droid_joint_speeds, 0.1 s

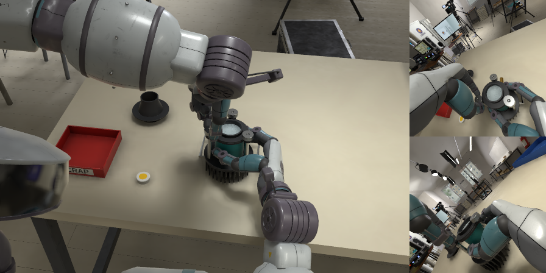R joints 34 13 14 130 -137 51 -117, 696 -242 71, 57 80 -20, 82 -58 3, 58, tips 26 19 153, 31 97 154, 7 97 154. L joints 144 4 -101 100 75 -95 119, 679 -194 136, -1 0 -100, -91 -42 1, 10, tips 21 -35 153, 24 -77 155, 9 -54 93. Torso joints 291. Base. Camera -40 -234 746, 75 5 -66, 7 -100 0

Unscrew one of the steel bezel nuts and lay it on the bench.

[0.00, 0.00, 0.00, 0.00, 0.00, 0.00, 0.00, 0.64, 0.000, 0.000, 0.000, 0.000, 0.000, 0.000, 0.000, 0.000, 0.000, -0.02, -0.08, 0.00, -0.10, 0.10, -0.18, 0.28, 1.00, 0.002, -0.033, -0.013, 0.005, 0.032, -0.014, 0.000, 0.005, -0.010, 0.000, 0.000, 0.000, 0.00]
